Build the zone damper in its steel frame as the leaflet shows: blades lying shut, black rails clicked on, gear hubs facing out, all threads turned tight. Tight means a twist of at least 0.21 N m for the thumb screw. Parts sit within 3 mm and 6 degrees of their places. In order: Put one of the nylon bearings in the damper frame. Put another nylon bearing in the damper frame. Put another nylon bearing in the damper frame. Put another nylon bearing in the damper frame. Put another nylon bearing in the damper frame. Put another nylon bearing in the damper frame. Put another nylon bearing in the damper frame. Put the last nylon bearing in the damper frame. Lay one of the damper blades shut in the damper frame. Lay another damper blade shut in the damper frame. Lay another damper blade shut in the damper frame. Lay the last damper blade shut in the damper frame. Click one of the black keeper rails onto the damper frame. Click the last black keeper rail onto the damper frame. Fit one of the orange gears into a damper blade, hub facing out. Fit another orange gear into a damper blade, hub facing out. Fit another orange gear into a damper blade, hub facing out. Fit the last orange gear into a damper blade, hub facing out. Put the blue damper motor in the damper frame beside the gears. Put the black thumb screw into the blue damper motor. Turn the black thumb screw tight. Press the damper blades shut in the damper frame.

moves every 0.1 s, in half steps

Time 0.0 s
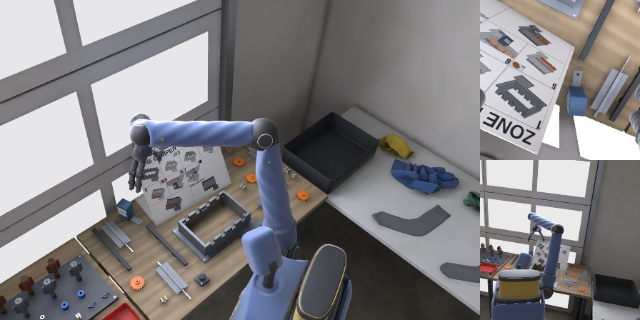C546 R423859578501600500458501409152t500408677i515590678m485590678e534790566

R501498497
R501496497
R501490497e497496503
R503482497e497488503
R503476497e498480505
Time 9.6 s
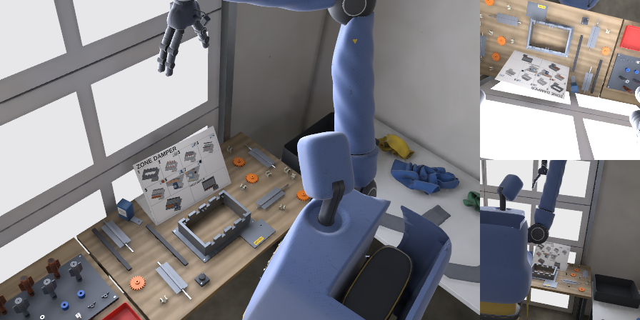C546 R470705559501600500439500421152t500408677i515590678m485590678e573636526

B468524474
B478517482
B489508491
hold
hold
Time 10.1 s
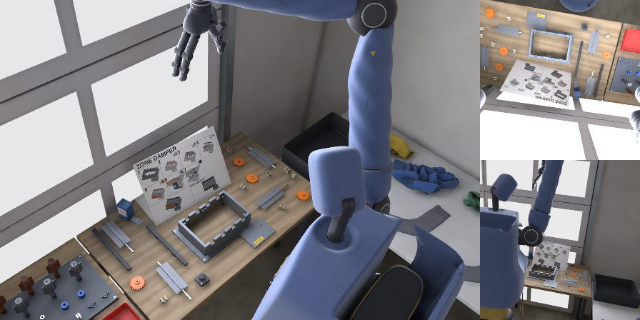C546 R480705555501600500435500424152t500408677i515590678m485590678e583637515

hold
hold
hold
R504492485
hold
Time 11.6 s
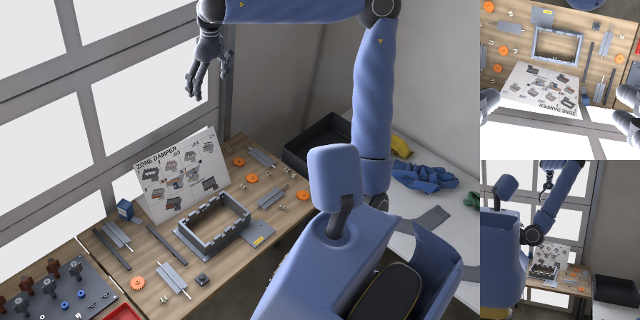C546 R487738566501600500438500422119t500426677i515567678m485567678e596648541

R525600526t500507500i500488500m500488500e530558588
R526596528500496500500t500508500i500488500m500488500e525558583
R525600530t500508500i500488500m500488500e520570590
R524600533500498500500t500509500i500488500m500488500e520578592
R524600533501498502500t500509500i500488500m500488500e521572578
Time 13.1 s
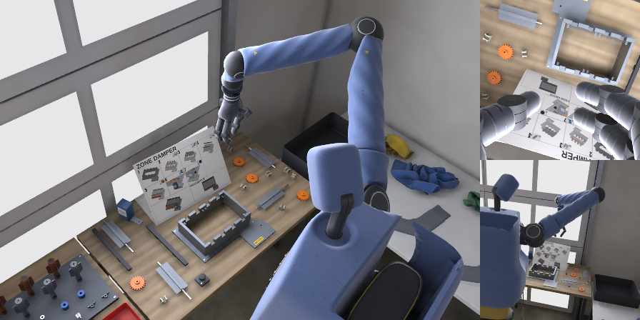C546 R506819593501600499445500416030t500471675i515523676m485523676e609699591

R524598528503496501500t500512498i500494499m500494499e515574537
R524594528t500498502i500506502m500506502e517588541
R526600532500498500500i500505501m500505501e514582535
R526600532501496502500e512566525
R526598532503496501500e510558522
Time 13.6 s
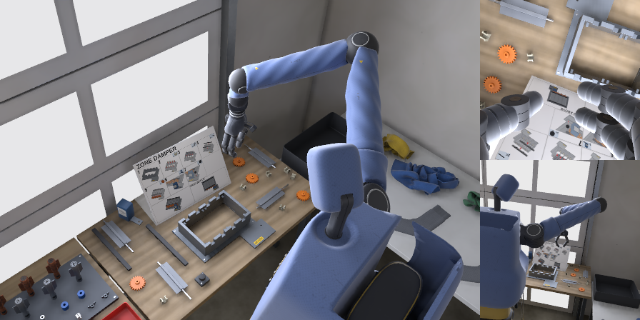C546 R512845602501600499448500414035t500470677i515528678m485528678e612717599

R525596530503496501500e505556520
R525600530e502556519
R526600532501498502500e504558518
R526600532501496502500e503556516
R526598532e500554515
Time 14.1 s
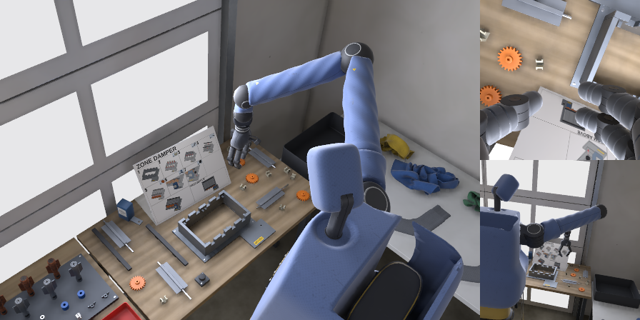C546 R518872611501600499451500413036t500470677i515528678m485528678e612730604

R526598532503496501500e493554514
R526600532e493556514
R525598530503496501500e492556512
R524596533e490556511
R522590528502498504500e489552510
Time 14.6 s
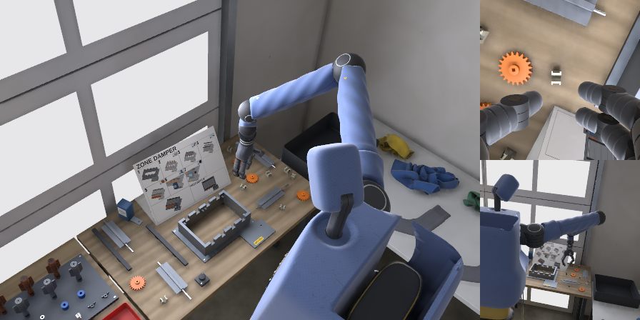C546 R524896620501600500453500412036t500470677i515528678m485528678e609744607

R517584523502498504500e495558509
R510574513e504576509
R507564506e512586508
R504550500e515578504
R501536497e514562502
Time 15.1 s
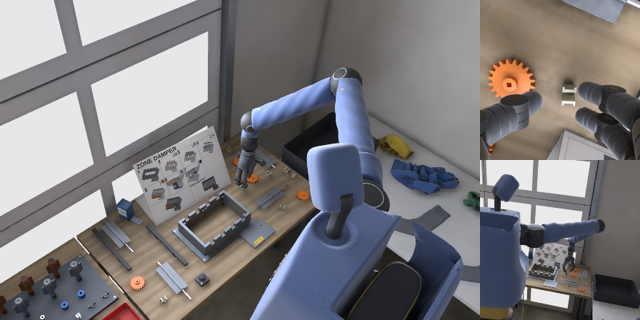C546 R526917623500600500454500411036t500470677i515528678m485528678e610761609

R499520498e507538501
Re500516500
hold
R500494496
hold
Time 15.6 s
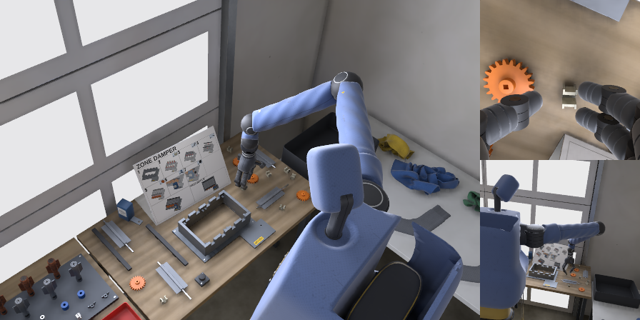C546 R526918623500600500454500411036t500470677i515528678m485528678e612765609

R494500492499498498500
R487504486499496498500e486520502
R484510485
R492518488e494534501
R495518494e496532500
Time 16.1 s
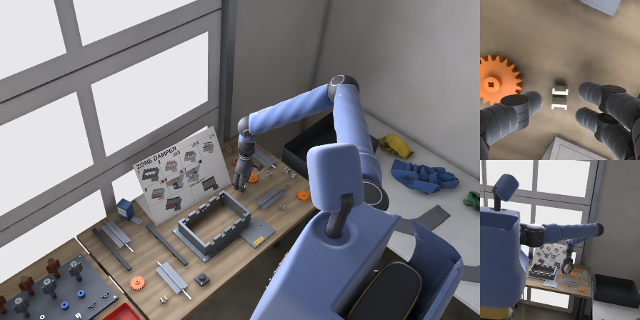C546 R524922621501600499456500410036t500470677i515528678m485528678e610769609

R501518497e502532499
R501510497e500526500
Re500514500
R498494496
hold
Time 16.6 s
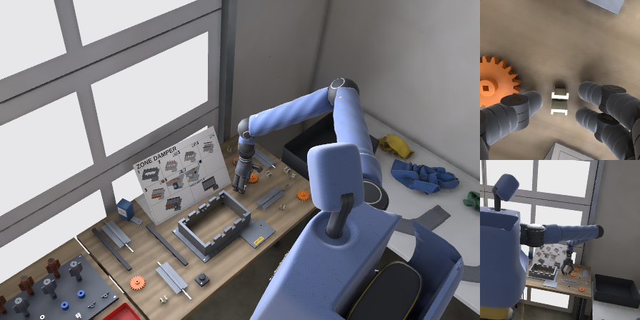C546 R524924621500600500456500410036t500470677i515528678m485528678e610773609

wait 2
R501496497
R500494496
hold
R500494496
R501496497
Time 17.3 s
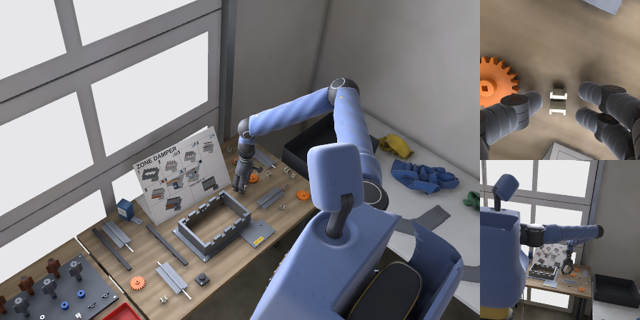C546 R524924621500600500456500410036t500470677i515528678m485528678e610773609

hold
Rt500505500i500495500m500495500
hold
Rt500505500i500495500m500495500
Rt500505500i500495500m500495500
Rt500505500i500495500m500495500
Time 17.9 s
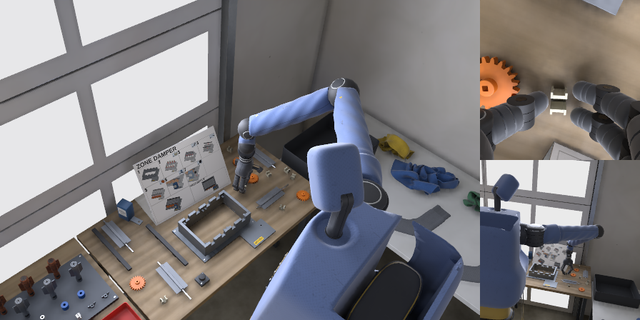C546 R524924621500600500456500410022t500477677i515522678m485522678e610773609

Rt500505500i500495500m500495500
Rt500505500i500495500m500495500
Rt500505500i500495500m500495500
Rt500502500i500495500m500495500
Rt500503499i500498499m500498499
